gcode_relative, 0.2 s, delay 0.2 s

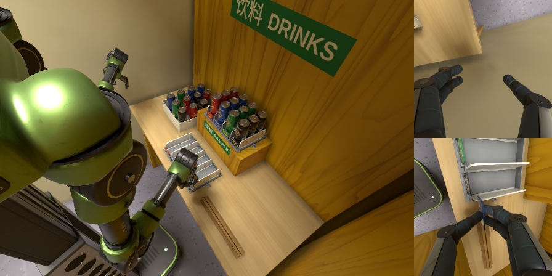R 377 -158 123, 41 -7 -91, 87 -27 41, 0, tips 0 -8 144, 12 7 146, -12 7 146. L 515 601 212, 19 18 -97, -82 57 -5, 72, tips 0 45 146, 12 -44 146, -12 -44 147. Base. Camera 45 -471 1010, 52 38 -77, 65 -76 6

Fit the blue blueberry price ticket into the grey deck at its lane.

T1 G91 G1 X17.1 Y52.0 Z-4.4 A-0.4 B2.6 C0.3 S0.0
T2 G91 G1 X0.0 Y0.0 Z0.0 A0.0 B0.0 C0.0 S72.6
